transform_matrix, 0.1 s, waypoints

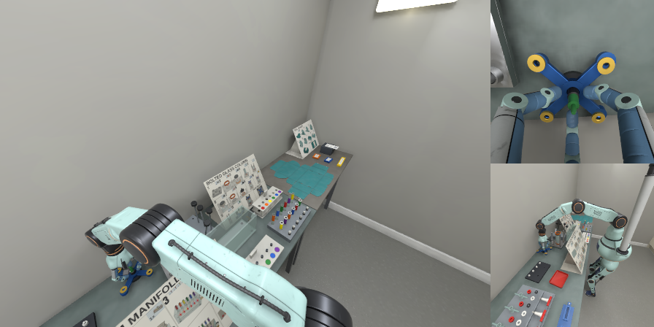R 624 206 56, 0 0 -100, 55 83 0, 36, tips 0 -26 146, 23 13 146, -22 13 146. Base. Camera 29 143 804, 57 -63 -53, -74 -67 0
matrix: -0.833 0.554 0.000 0.624 0.554 0.833 -0.001 0.206 -0.001 -0.001 -1.000 0.056; gripper: 0.036; thumb: 0.000 -0.026 0.146; index: 0.023 0.013 0.146; middle: -0.022 0.013 0.146
base: 0.000 0.000 0.000

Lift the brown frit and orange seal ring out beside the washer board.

matrix: -0.838 0.546 0.000 0.624 0.546 0.838 -0.003 0.206 -0.001 -0.003 -1.000 0.066
base: -0.001 0.000 0.000
